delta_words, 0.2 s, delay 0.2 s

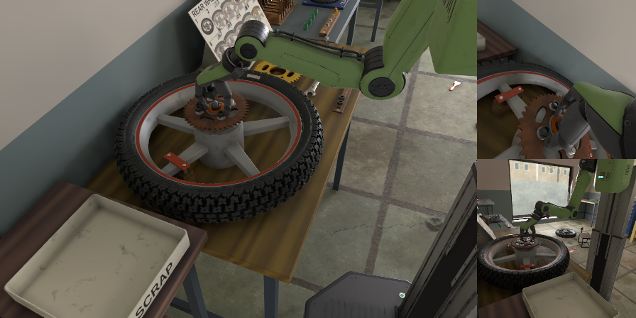R -96 600 806, -1 100 -1, -91 0 41, 29, tips 15 14 125, 14 72 125, 7 43 74, -10 40 66. Base. Camera 777, -4 70 71, 100 6 0

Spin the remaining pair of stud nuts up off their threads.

R left 15 away 4 open 3t501502499i500510500m500500500r500500500 B500500500
